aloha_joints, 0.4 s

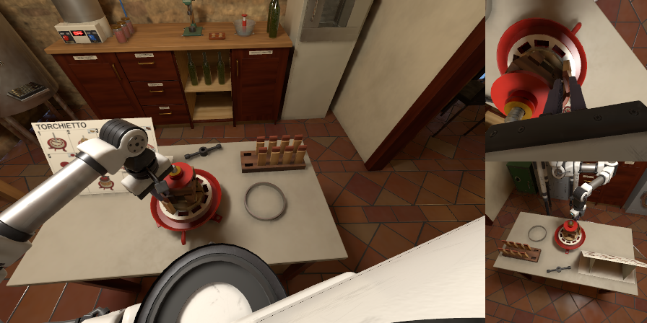R joints -84 93 84 132 83 93 92, 576 110 209, 0 0 -100, -64 77 0, 12. Torso joints 688. Base. Camera 242 -25 694, 60 -21 -77, -33 -95 0
[-1.469, 1.629, 1.459, 2.303, 1.450, 1.619, 1.603, 0.11, 0.688, 0.000, 0.000, 0.000]

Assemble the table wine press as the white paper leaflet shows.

[-1.306, 1.723, 1.340, 2.276, 1.303, 1.648, 1.437, 0.34, 0.688, 0.000, 0.000, 0.000]
